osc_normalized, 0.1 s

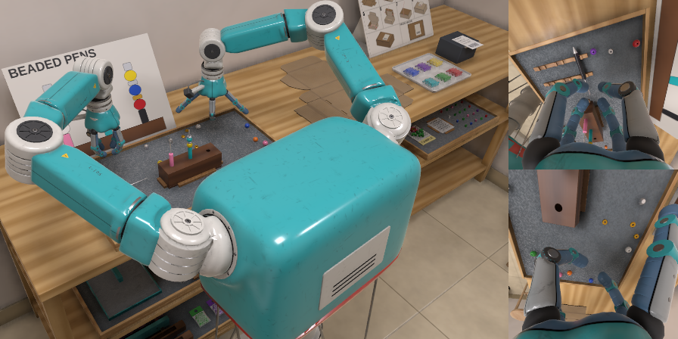R 525 -145 133, 0 0 -100, 79 -62 0, 23, tips 0 -18 111, 96 0 109, 0 18 111, -95 0 110. L 537 173 149, -1 -1 -100, 89 45 -1, 24, tips 0 19 123, 18 0 123, 0 -18 123, -18 0 123. Base. Camera -418 564 930, 56 -52 -65, -65 -76 6

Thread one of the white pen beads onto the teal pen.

[0.043, -0.015, -0.047, 0.001, 0.003, -0.112, 0.63, 0.000, 0.000, 0.000, 0.000, 0.000, 0.000, 0.000, 0.000, 0.000, 0.000, 0.000, 0.000, 0.000, 0.000, 0.000, 0.000, 0.000, 0.000, 0.63, 0.000, 0.000, 0.000, 0.000, 0.000, 0.000, 0.000, 0.000, 0.000, 0.000, 0.000, 0.000, 0.000, 0.000, 0.000]
